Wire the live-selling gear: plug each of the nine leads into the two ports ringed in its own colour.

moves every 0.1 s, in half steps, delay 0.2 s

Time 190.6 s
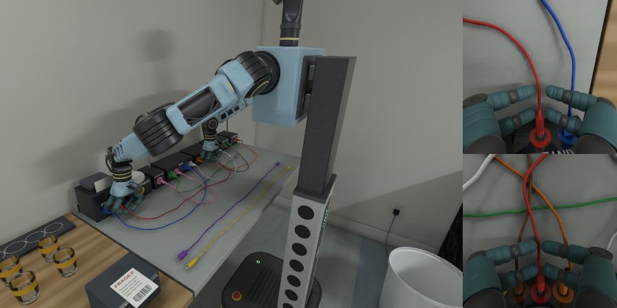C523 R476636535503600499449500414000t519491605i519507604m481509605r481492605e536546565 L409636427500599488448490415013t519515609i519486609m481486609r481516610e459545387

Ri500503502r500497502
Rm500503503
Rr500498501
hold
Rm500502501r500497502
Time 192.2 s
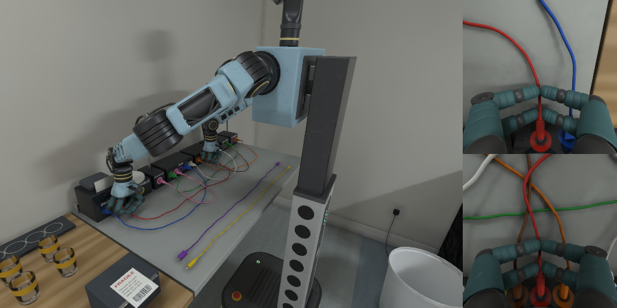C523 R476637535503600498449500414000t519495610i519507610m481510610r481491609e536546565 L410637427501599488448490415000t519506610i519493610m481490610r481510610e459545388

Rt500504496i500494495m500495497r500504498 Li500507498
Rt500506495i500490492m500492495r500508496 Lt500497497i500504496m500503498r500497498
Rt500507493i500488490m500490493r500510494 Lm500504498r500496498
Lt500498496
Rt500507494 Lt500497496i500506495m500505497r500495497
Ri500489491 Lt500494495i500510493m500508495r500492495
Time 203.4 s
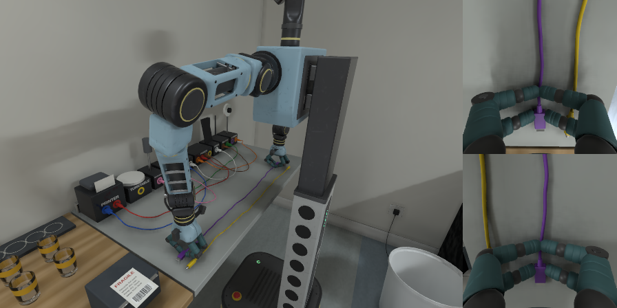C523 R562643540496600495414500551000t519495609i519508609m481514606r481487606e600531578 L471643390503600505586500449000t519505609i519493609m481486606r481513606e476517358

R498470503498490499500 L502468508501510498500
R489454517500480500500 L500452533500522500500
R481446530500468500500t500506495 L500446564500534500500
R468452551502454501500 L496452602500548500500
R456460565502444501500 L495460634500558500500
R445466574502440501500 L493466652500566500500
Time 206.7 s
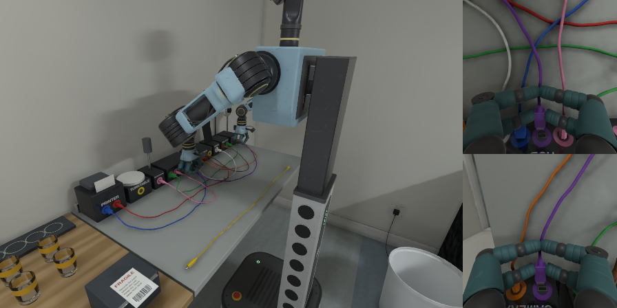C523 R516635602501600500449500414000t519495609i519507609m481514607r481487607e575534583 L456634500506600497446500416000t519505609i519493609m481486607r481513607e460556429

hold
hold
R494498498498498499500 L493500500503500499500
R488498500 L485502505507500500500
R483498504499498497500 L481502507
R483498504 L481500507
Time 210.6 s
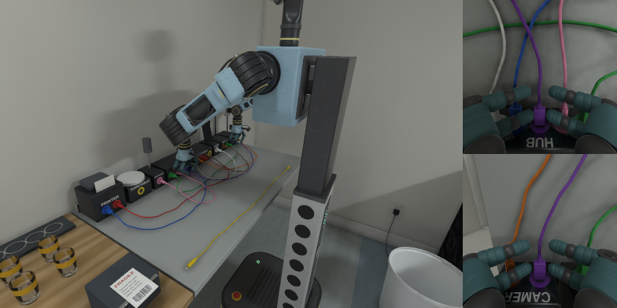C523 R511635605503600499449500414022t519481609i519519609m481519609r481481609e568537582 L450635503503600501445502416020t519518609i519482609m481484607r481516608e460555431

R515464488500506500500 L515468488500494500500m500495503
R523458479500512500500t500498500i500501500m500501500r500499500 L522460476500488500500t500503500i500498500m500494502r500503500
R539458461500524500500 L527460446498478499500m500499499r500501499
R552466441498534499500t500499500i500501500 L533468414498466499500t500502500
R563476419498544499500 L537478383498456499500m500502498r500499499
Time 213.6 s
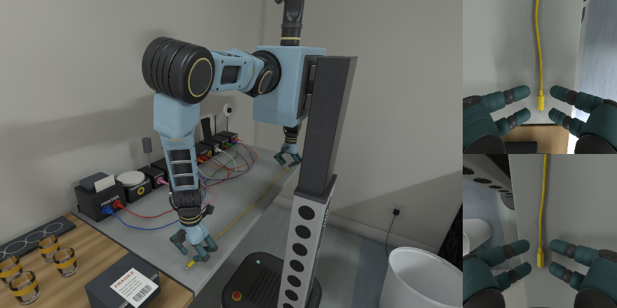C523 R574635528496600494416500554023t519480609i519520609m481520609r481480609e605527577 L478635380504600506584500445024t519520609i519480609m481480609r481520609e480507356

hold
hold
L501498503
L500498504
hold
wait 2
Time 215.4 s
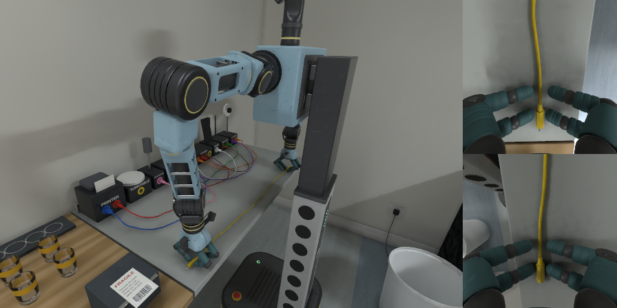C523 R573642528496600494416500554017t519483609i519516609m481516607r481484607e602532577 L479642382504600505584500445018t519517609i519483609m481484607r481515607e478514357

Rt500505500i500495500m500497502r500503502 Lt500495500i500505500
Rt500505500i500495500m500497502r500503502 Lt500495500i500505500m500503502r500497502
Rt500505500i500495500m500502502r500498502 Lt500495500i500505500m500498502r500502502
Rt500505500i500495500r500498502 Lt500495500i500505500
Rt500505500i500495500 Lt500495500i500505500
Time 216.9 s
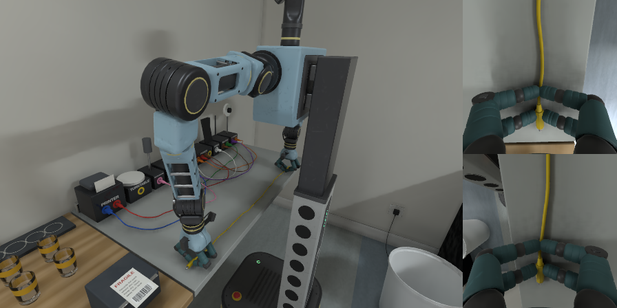C523 R574642528496600494416500554000t519494609i519507609m481511607r481489607e602532577 L479643382504600505584500445000t519506609i519493609m481489606r481511606e478515357

hold
R500486500500496500500 L502486501500504500500
R494468501500490500500 L498468506500508500500
R475452503500476500500m500493496 L488452523500522500500
R448446507502464501500 L473446542500536500500
R415450514502448504500r500508495 L456450569500552500500
R390458520502436504500 L441456588499562502500
R373462524502428504500 L433462602499570502500
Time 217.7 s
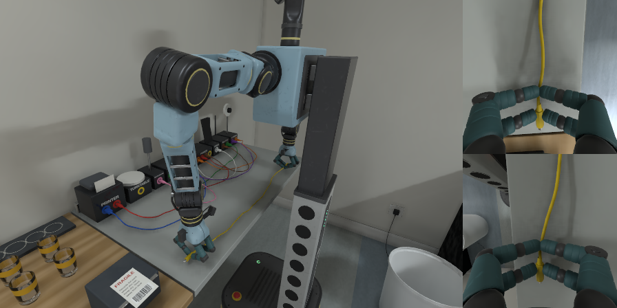C523 R569636529497600494410499543000t519494609i519507609m481511607r481489608e602529578 L477636386504600505576500435000t519506609i519493609m481489607r481511607e479509356

R368466525502426504500 L429466607499574502500
R365466525502426504500 L427468607499574502500
R364470527502424504500e420524518 L424470608501574503500
R360478529501424506500e409522516 L422478611501574503500
R358490533501424506500 L419490612501574503500
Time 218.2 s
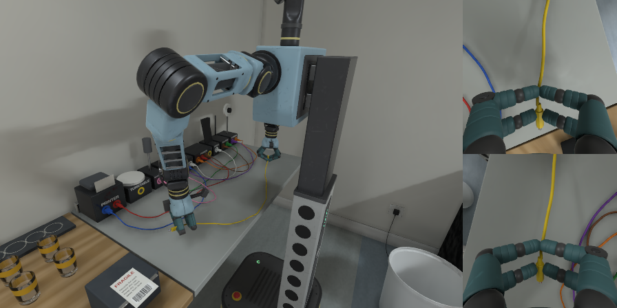C523 R544629533497600495400497497000t519494609i519507609m481511608r481489608e592533581 L463629405505600502538500408000t519506609i519493609m481489607r481511607e475516359

R354502535501424506500 L417502615501574503500
R353508534500426507500 L414510616501574503500
R350512535500426507500 L411514617501574503500e450590582
R350514537500426507500 L412516615501574503500
R357520539498430506500 L413520610501570503500
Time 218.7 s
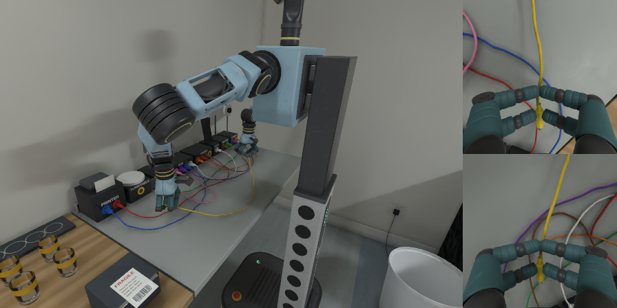C523 R516628540497600493415494448000t519494609i519507609m481511608r481489608e571538582 L446628427504600500489500401000t519506609i519493609m481489607r481511607e467534369

R368524539500438504500 L415524600501562503500
R394530536500452504500 L426530579501548503500
R420530532500466504500e432512473 L440530557501532503500
R454524523 L461524532501518503500
R480514513
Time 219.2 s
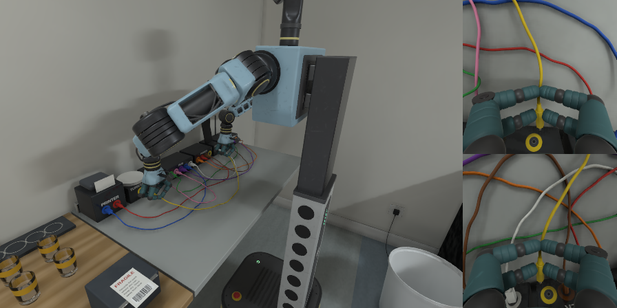C523 R489633547498600491444492418000t519494609i519507609m481511608r481489608e552542576 L429633447504600499449501414000t519506609i519493609m481489607r481511607e459545387

L493506503501504503500
hold
hold
hold
hold
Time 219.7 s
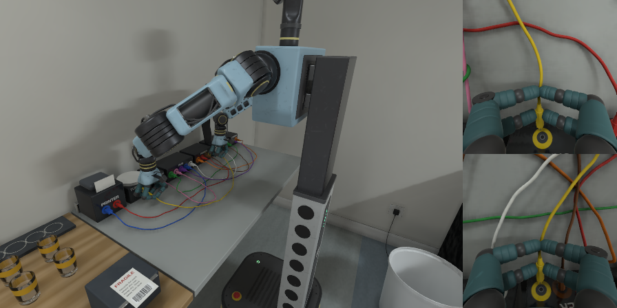C523 R485635549498600491449491415000t519494609i519507609m481511608r481489608e550542575 L426635450502600499444500417000t519506609i519493609m481489607r481511607e459547390

hold
hold
R504500500 L504498498
hold
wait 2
R493498503 L491500504501498503500
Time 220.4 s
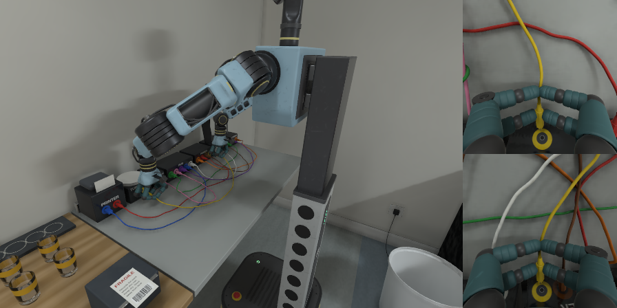C523 R485635550498600491449491415000t519494609i519507609m481511608r481489608e550542575 L426635450502600499444500417000t519506609i519493609m481489607r481511607e459547390

R487498506 L482500510502496504500
R483498508500498500500 L478500512
R483500508 L481500511
R485500509 L483500508
R486498507500500500500 L487498509
R491498506 L491498506
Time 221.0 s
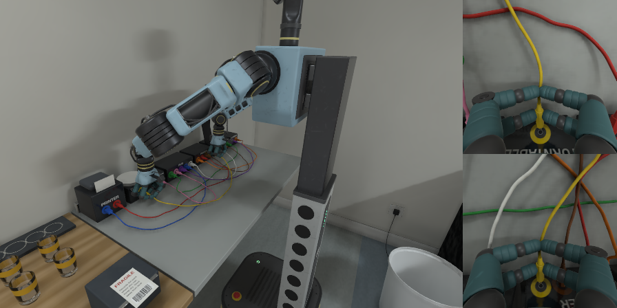C523 R482635551498600491449491414000t519494609i519507609m481511608r481489608e548542574 L422636451501600500446500416000t519506609i519493609m481489607r481511607e458548392

hold
hold
hold
R501500498 L500498500
R505498496 L504498498
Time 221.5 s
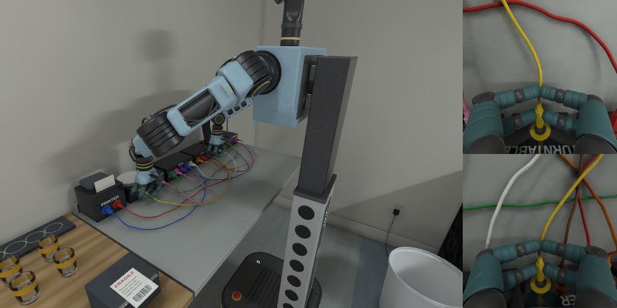C523 R481635551498600491449491414000t519494609i519507609m481511608r481489608e547543574 L421636452501600500446500416000t519505609i519493609m481489607r481511607e458548394

R507498497
R507498497 L507496497
hold
R506498499
hold
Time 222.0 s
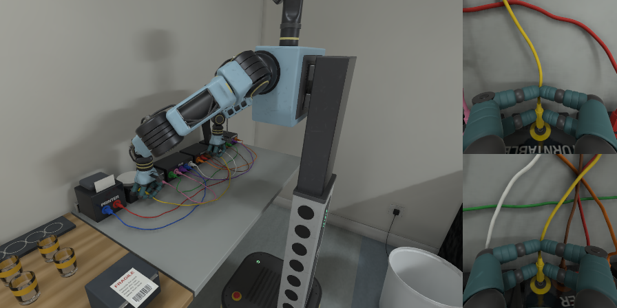C523 R482635551498600491449491414000t519494609i519507609m481511608r481489608e547542574 L422635452501600500446500416000t519505609i519493609m481489607r481511607e458548393

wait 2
R500498500 L500500500
R498498499 L499500502
R494498501 L495498504
R493498503 L492498505
hold
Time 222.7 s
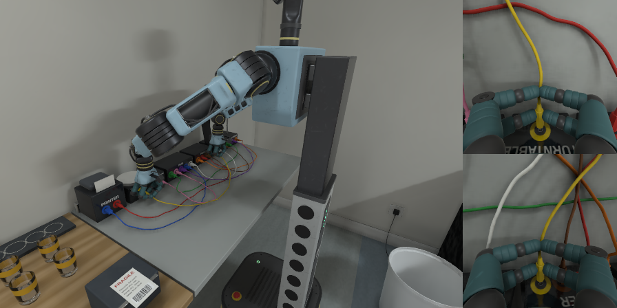C523 R482635551498600491449491414000t519494609i519507609m481511608r481489608e547542574 L422635452501600500446500416000t519505609i519493609m481489607r481511607e458548393

hold
R498500503
hold
hold
hold
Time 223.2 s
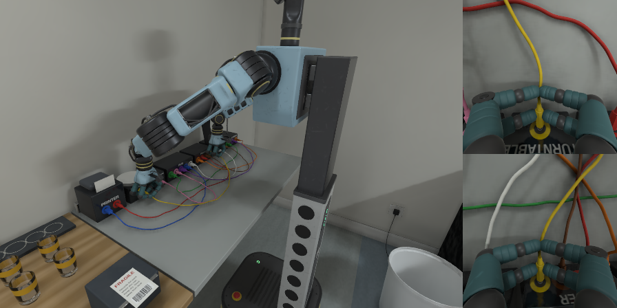C523 R481635551498600491449491414000t519494609i519507609m481511608r481489608e547543574 L421635452501600500446500416000t519505609i519493609m481489607r481511607e458548394

R496500502t500507494i500489492m500492494r500509494 L495498504i500511492m500509495r500492495
R492500505 L491498506t500493495
R490498505t500508494 L490498508m500509494
R488498507 L488498507r500491494
Ri500488491 L490500508i500512491
hold
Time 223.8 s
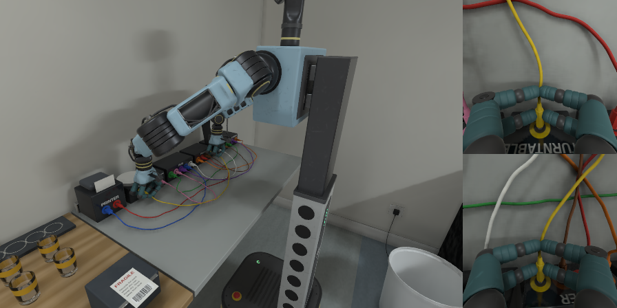C523 R481635552498600491449491414000t519495609i519507609m481511608r481489608e546543573 L420635452501600500446500416000t519506609i519493609m481489607r481510607e458548394

L491500506
hold
hold
hold
hold
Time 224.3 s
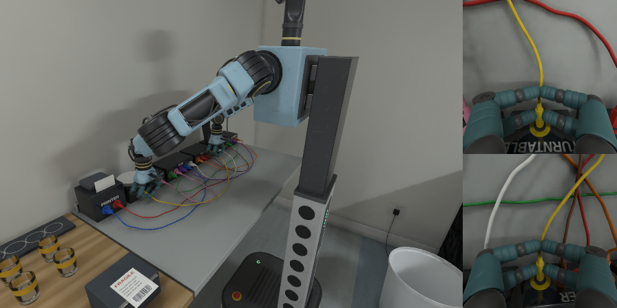C523 R480635552498600491449491414000t519495609i519507609m481511607r481489608e546543573 L420635453500600500446500416000t519506609i519493609m481489607r481510607e458548395

R496500502 L499498502
R500500500 L502500501i500511491m500509494
R501500498t500504496i500493494m500494496r500506496 Lt500497496i500507494m500506496r500494496
Rt500496499i500501498m500500499r500500499 L502500501500500500500t500504499i500499498m500501500r500500499
Rt500492500i500507500m500503501r500497501 Lt500508500i500493500m500497501r500504502
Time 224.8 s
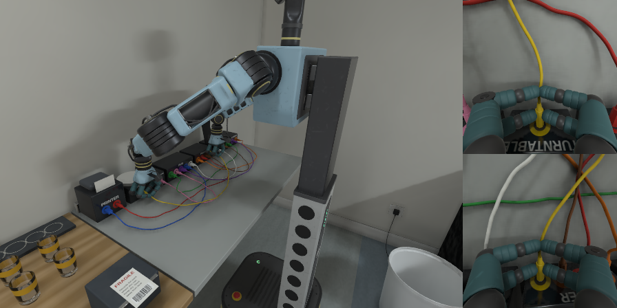C523 R480635552498600491449491414000t519495609i519507609m481511607r481489608e546543573 L420635453500600500446500416000t519506609i519493609m481489608r481510607e458548395

Rt500491501i500508501m500504502r500496502 Lt500508501i500492501m500497502r500504502
Rt500494501 Li500493501m500497502r500504502
Ri500503500r500498501 Li500497500m500498501
Ri500501500 L504498498m500499500r500501500
R506498499 L507498497
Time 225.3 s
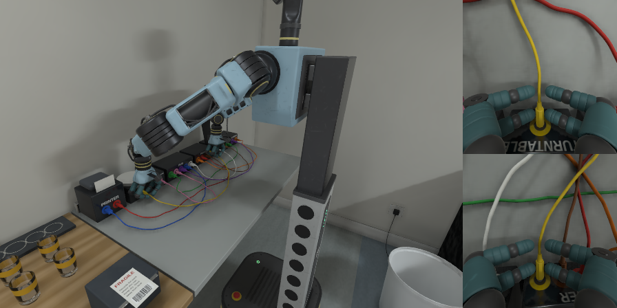C523 R480635552498600491449491414013t519485610i519514609m481515609r481485609e546543574 L419636453500600500446500416013t519515609i519485609m481485610r481515609e458548394

R513500494494500501500 L513498494496496495500r500499500
R522504488488502500500t500501499m500499499r500501499 L520498491493492488500
R525506487487502501500t500503498i500496498m500496498r500504498 L521500490493492488500
R523508491t500501500i500499500m500499500r500501500 L518504490
R514508493t500503499i500496498m500496498r500504498 L513506494
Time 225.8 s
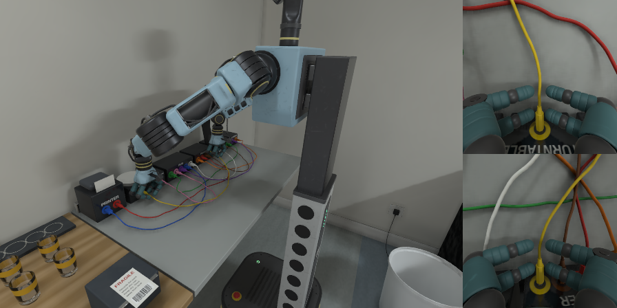C523 R482635551498599487449488415012t519486609i519514609m481514609r481486609e549543574 L422636452504600498448500415013t519515609i519485609m481485609r481515609e458548395

R508508495t500500501i500500501m500500501r500500501 L508506495
R504504498
hold
hold
hold
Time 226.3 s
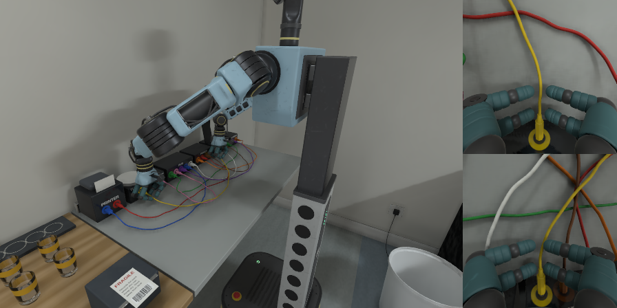C523 R484637550497599485449486415009t519487609i519512609m481513609r481487609e550544574 L423637451506600497449500414013t519515609i519485609m481485609r481515609e458549394

L502496501
R502496501 L502492501
hold
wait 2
Rt500505500i500495500m500495500r500505500 Lt500495500i500505500m500505500r500495500
hold
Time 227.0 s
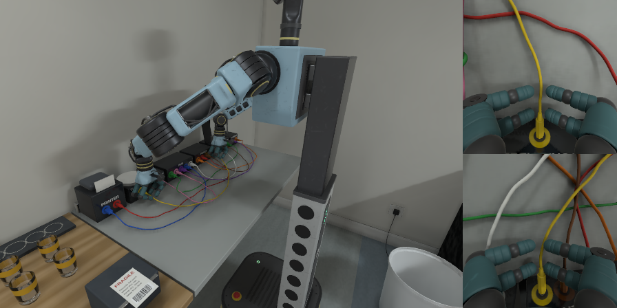C523 R484637550497599485449486415009t519487609i519512609m481513609r481487609e550544575 L423636451506600497449500414013t519515609i519485609m481485609r481515609e458548394

Rt500505500i500495500m500495500r500505500 Lt500495500i500505500m500505500r500495500
Rt500505500i500495500m500500499r500500499 Lt500495500i500505500m500505500r500495500
Rt500505500i500495500r500500499 Lt500495500i500505500m500505500r500500499
Rt500505500i500495500 Lt500495499i500505500m500500499r500500499
Rt500506499i500494499 Lt500495500i500505500
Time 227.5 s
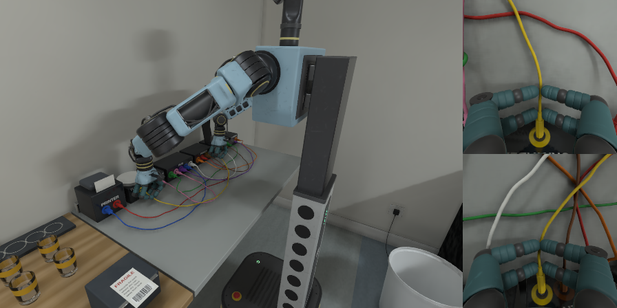C523 R484637550497599485449486415000t519494610i519507610m481510610r481490610e550544575 L423636451506600497449500414000t519507610i519492609m481491610r481510610e458548394

Rt500502498i500497497m500498499r500502499 Lt500494499i500506499m500499499
Rt500504496i500493494m500494497r500506497 Li500506499
Rt500507494i500489491m500491494r500509494 Lt500497497i500504496m500503498r500497498
Rt500508494i500488491m500490494r500510494 Lt500495495i500508493m500507496r500493496
Rt500507494i500489491r500509494 Lt500494494i500509492m500508495r500492495
hold
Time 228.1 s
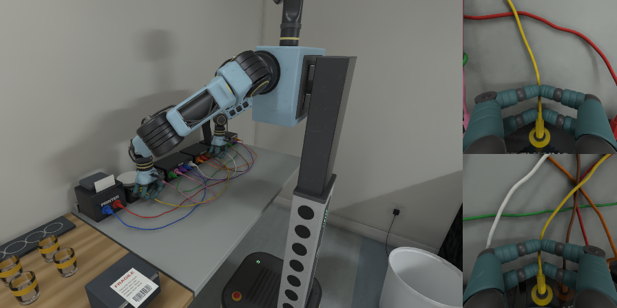C523 R484637550497599485449486415000t519495610i519506611m481509609r481492609e550544575 L423636451506600497449500414000t519505611i519493611m481491609r481510609e458548394

hold
R500496500t500508494i500488491m500490493r500510493 Lt500494495i500510493m500508495r500492495
Ri500488490r500510492 L500496500t500493495i500511492
R497494501 Lm500509494r500492494
R494494501 L499496502
R491494504 L495498504t500493494i500511491r500491494
R487494506 L492498505
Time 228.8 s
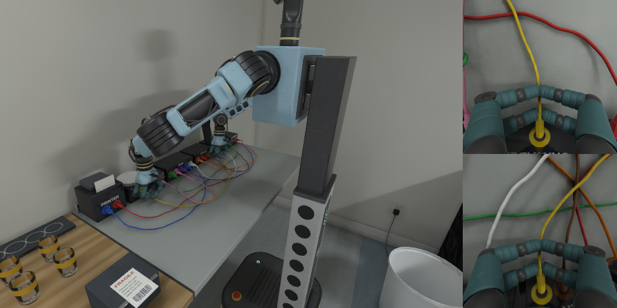C523 R484636550497599485449486415000t519496610i519506610m481509609r481492609e550544575 L423636451506600497449500414000t519504610i519494610m481491609r481509609e458548394

R484496511 L488500507t500492494i500512491m500510493r500490493
R480496513 L486500507i500513490
R477498514 L482500510
R478498512 L482500510
R480498513 L482500510
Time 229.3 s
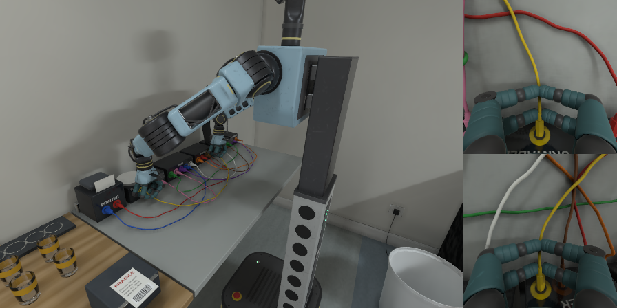C523 R482635550497599485449486415000t519496610i519506610m481509609r481492609e548544574 L423636451506600497449500414000t519504610i519494610m481491609r481509609e458549396

Rm500490492
hold
R481498511501500498500
Lm500511492
hold
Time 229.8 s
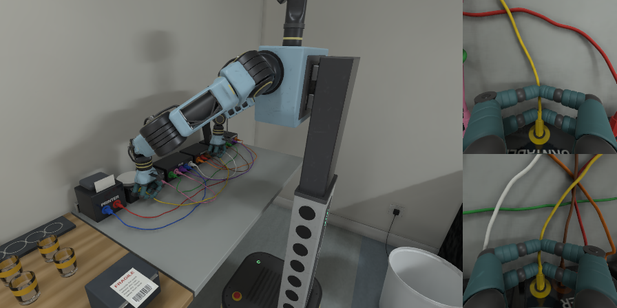C523 R482636550497599485449486415000t519496610i519506610m481509609r481492609e548544573 L422636451505600497449500414000t519504610i519494610m481491609r481509609e458549397

hold
R488498507 L488500507
R495498504 L495498504
R502500501 L502498501
R506500499 L507498497
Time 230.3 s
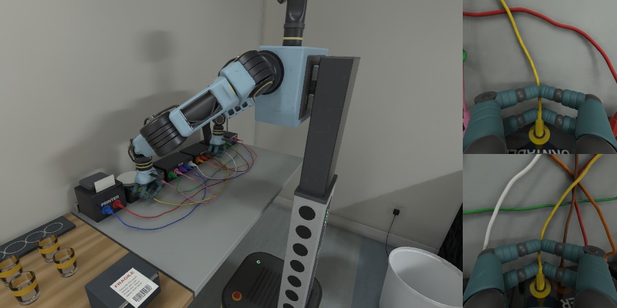C523 R482636550497599486449487415000t519496610i519506610m481509609r481492609e548544573 L422636451505600497449500414000t519504610i519494610m481491609r481509609e458549396

R506500499
R506498499 Lm500510492
hold
hold
hold
